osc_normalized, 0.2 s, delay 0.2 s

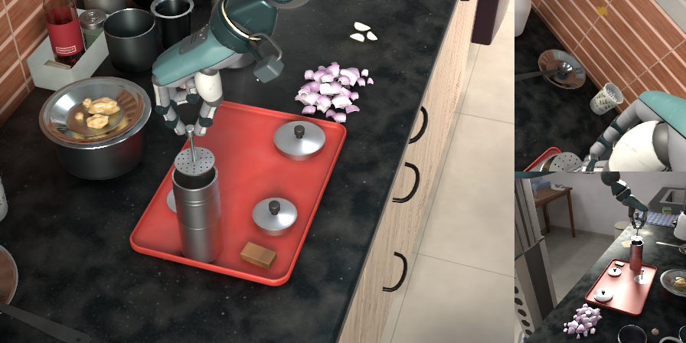R 511 73 226, 0 0 -100, 99 13 0, 0, tips 15 38 124, 16 61 125, 6 45 62. Camera 208 792 894, 21 -69 -69, -96 -27 -3

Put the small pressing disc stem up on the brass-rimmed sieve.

[0.012, 0.001, -0.095, 0.000, 0.000, 0.000, 1.00, 0.000, 0.000, 0.000, 0.000, 0.000, 0.000, 0.000, 0.000, 0.000]
